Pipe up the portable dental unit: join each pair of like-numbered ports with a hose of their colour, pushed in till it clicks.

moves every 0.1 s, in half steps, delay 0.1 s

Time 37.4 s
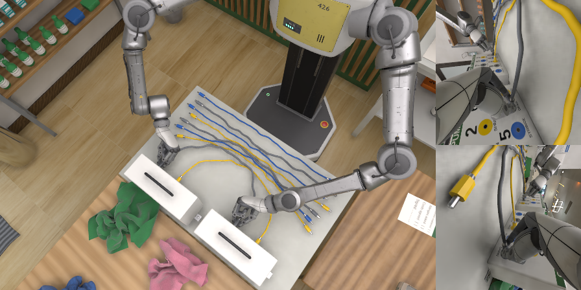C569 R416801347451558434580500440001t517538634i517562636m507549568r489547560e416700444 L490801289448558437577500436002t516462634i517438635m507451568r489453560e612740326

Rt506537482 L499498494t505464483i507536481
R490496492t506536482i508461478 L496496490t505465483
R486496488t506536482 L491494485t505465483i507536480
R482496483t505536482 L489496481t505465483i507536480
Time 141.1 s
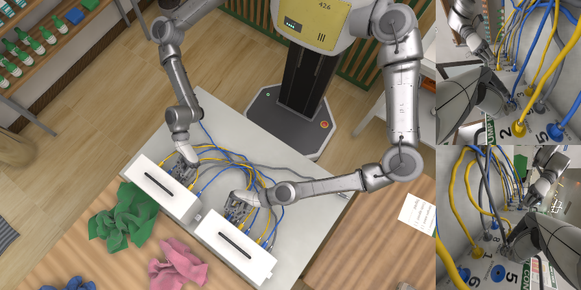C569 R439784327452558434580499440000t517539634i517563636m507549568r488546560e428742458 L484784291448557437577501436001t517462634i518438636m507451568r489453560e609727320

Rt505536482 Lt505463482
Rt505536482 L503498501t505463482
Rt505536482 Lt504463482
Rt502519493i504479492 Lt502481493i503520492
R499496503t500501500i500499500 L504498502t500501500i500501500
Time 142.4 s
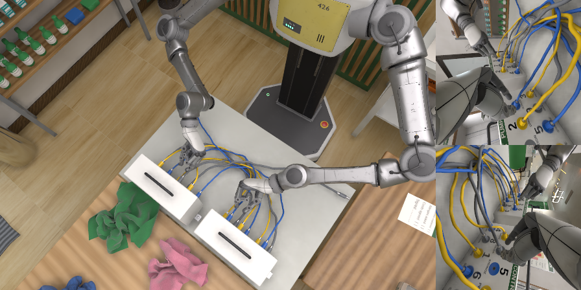C569 R443778337444558441572498430006t516535634i517567636m507549568r488546560e433750468 L494778298455558432584501445007t516466634i517434636m507451568r489453560e621723319

R504498537499538498500i500499500m500499508r501499506 L548498510503470501500m499502506r500501506e526508508
R504500542498538497500i500499500r500500504 L552500513503470501500m500500506r500501504
R505500546498538497500m500500506 L555498513503472501500m500499504r500500503
R506502548501540497500m500500502r500500502 L558502514504472500500i500501500
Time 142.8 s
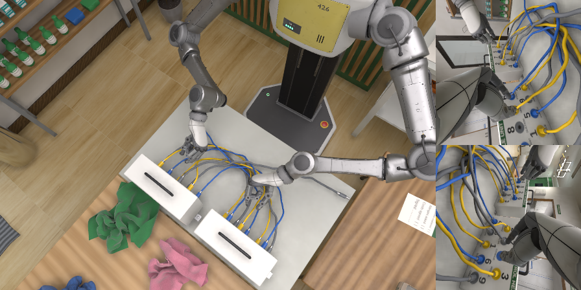C569 R443777347431560460548496412009t516533634i517569635m507547577r489543570e442761470 L506777301471560425594503466009t516467634i516431636m507454577r489456570e628725321

R503502547501540497500m500500502 L558502511503472501500m500500501r500500501
R503504547501538497500 L558504511502472499500
R504506549501538497500 L559504513502472499500
R502504550501538497500 L559504513502470499500
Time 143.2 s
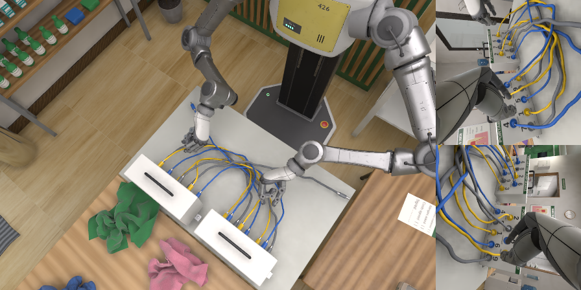C569 R444778358424562480522495402009t516532634i517569635m507547580r489543571e453770472 L519778303487562423599504486009t516467634i516432636m507453580r489456571e635728325

R502504550501538497500e541524494 L561504512503470501500
R502506550501538497500e540522492 L561504512504470500500
R502506550501538497500e541522491 L563506511503472498500
R502508550501538497500e541520491 L564506513502472499500
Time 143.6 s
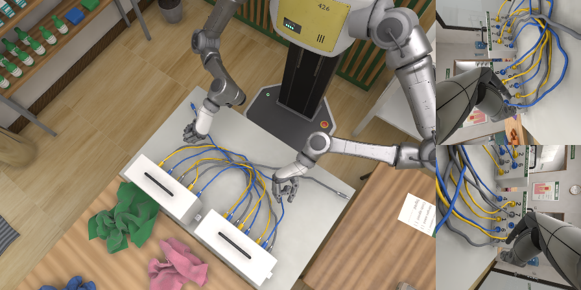C569 R444779369424564501494495400009t516532634i517569635m507547580r489543572e462775472 L533779305503565424600504508009t516467634i516432636m507453580r489456571e641731329

R501508551501540497500 L562506514503470501500
R501508551501540497500 L561508512502470499500e517510513
R501512551501538497500 L560510510502472499500
R500514549501538497500 L560512510503472498500
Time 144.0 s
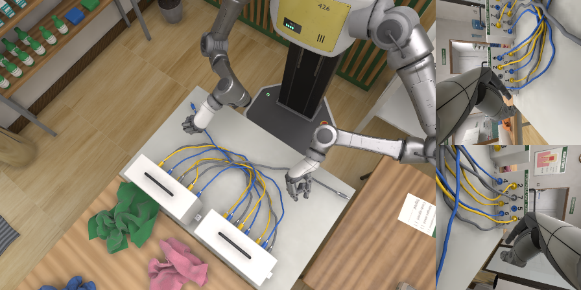C569 R444781381429566522467495406009t516532634i517569635m507547580r489543572e471779471 L547781308519566428596504528009t516467634i516432636m507453580r489456571e646733333

R498516550501538497500 L563516511504470500500
R498518550501538497500e555518494 L563518511503470501500
R498522550501538497500e562518495 L561520512502472499500
R499526552501538497500 L561524512503472498500
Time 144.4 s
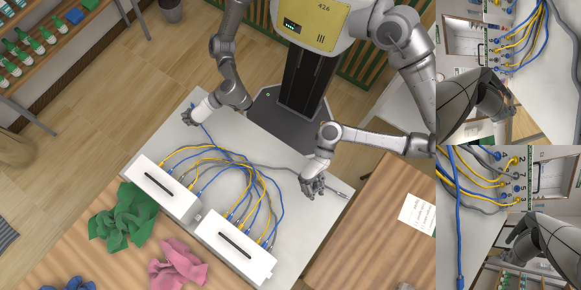C569 R444784392439568540442496418009t516532634i517569635m507547580r489543572e480783471 L561784310533569435588503548009t516467634i516432636m507453580r489456571e651736337

R498530550501536497500 L560528510503470498500
R498534550501536497500 L560532510502470499500
R497540549500538496500 L560538510502472499500
R497546549500538496500 L559544508503472501500e516514523
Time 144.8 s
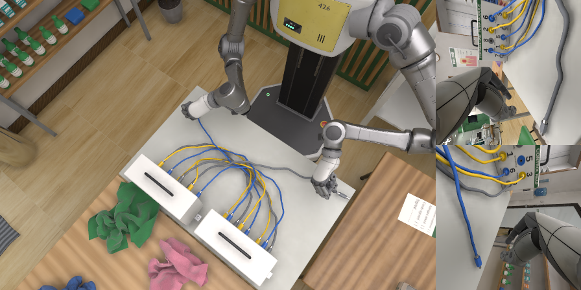C569 R444789402451570553425497434009t516532634i517569635m507547580r489543572e489785472 L573790312545570444577501563009t516467634i516432636m507453580r489456571e656739343

R497542544501530497500 L551542506503476501500e510512517
R498532532501520497500 L535532507502484499500e506510513
R499520517502512499500 L518520506502490499500
R498508508500506500500 L507506503
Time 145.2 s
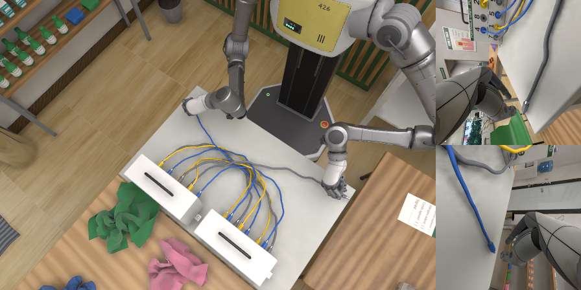C569 R444799412469571563410500456009t516532634i517569635m507547580r489543572e494786473 L586800314554571455564500577009t516467634i516432636m507453580r489456571e659741347

L501500502
hold
hold
R502502499505500501500 L500500504496494493500
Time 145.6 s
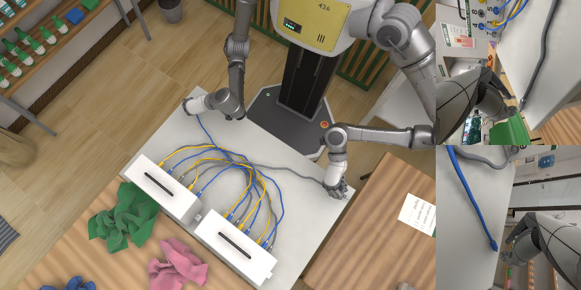C569 R444800413470571564409500458009t516532634i517569635m507547580r489543572e495786473 L587801314555571457562500578009t516467634i516432636m507453580r489456571e659742347

R504506495512500504500 L501506506493488488500
R506516491517498508500 L501514506488482484500
R506524491520498509500 L503522505486478481500
R505532497516500507500 L500530504488482484500
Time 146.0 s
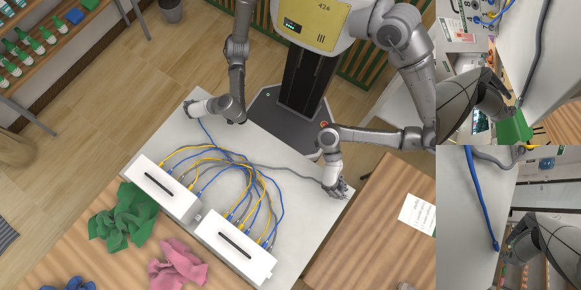C569 R445803412467563570409500458009t516532634i517569635m507547580r489543572e494786471 L588803315566563459554499584009t516467634i516432636m507453580r489456571e654747348

R503536501509500504500 L498534504494488490500
R501528502 L500526504
R501516502 L500516504
R501508502
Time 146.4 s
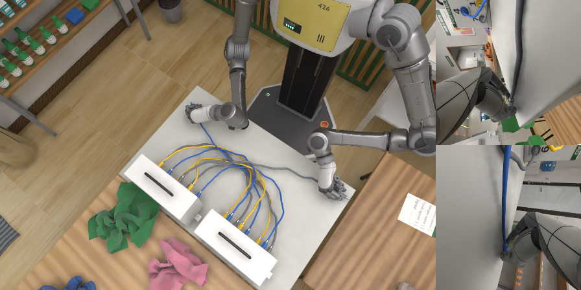C569 R445809411465557574409500458009t516532634i516569635m507547580r489543572e495786470 L588809315573557461547500588009t516467634i516432636m507453580r489456571e647755350

hold
Ri500499500
hold
Rt500501500i500498500 Lt500499500i500503499
R499504503t501504500i501495500 Lt501496501i501506500
R499502503i501494500 L498502501t501496500
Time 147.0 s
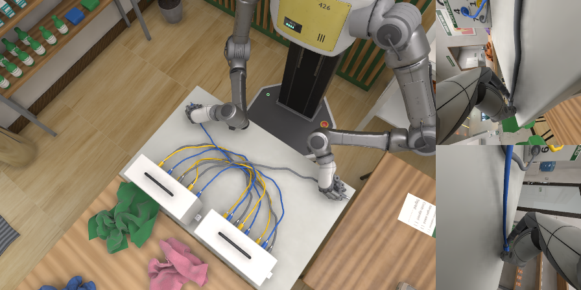C569 R445809411465557574409500458009t516533634i516569636m507547580r489543572e495786469 L588809315573557461547500588009t516467634i516431636m507453580r489456571e647755351

Ri501493500 Lt501495500i501506500
Rt501505500i501492499 Lt501493499i501509499
Ri501491499 Li501509499
R500500504t501504500i502490499 L502500503t501494500i501510499
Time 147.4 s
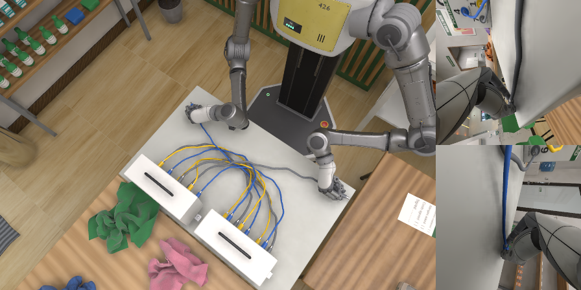C569 R445809411465557574409500457005t516536634i516567637m507547580r489543572e495786469 L588809315573557461547500588005t516464635i516434637m507453580r489456571e647755350

R500490504t500501500i501494499 L502490503500502500500t501492498i502513496
R500476500500496500500t501515495i503482493m500500498r500501498 L498474501500504500500t502478492i505526489m500500497r500500497e504486488
R500450493500486500500t503529488i505472486m500500496r500500497e478496502 L488448500500510500500t504466484i507534482e504474476
R500432484502478499500t503526489i504476489r500500497e469494503 L479432496499518498500t503472488i505525488m500500496r500500497e506466471
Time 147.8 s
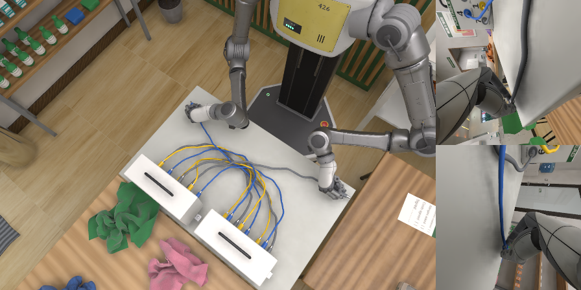C569 R445807411464557574410500457003t516536635i517562636m507547580r489543571e494786470 L588807315572557460548500587002t516464635i517438637m507453579r489456571e648754350

R498432478503470501500t502519493i503483493m500500497r500500497 L470430493499526498500t502481493i503518493m500500497r500500497e506462468
R498440473504464502500t502517494i502482493m500500497r500500497 L466438490498532497500t502480493i504520492m500500497r500500497e506460468
R498450471503462501500t502519493i500479491m500500497r500500497e477494509 L463448490498532497500t502480493m500500497r500500497e506460471
R498458471503462501500t502517494i502481492m500500497r500500497e498498508 L462456488499532498500t502476491i504524490m500500497r500499497
